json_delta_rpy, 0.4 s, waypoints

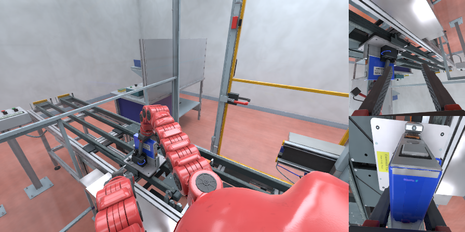R 666 -537 145, 28 0 -96, -2 100 0, 41. L 534 -299 233, 67 -46 -59, 57 82 0, 58. Head -55 27. Camera 135 -79 705, 51 -73 -46, -82 -57 0

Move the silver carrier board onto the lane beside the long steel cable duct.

{"right": {"position": {"x": -4.9, "y": 0.9, "z": 17.5}, "rotation": {"roll": -0.2, "pitch": -7.7, "yaw": -1.0}, "grip": 0.67}, "left": {"position": {"x": 1.2, "y": -0.2, "z": 0.1}}, "head": {"pan": 0.1, "tilt": 0.1}}
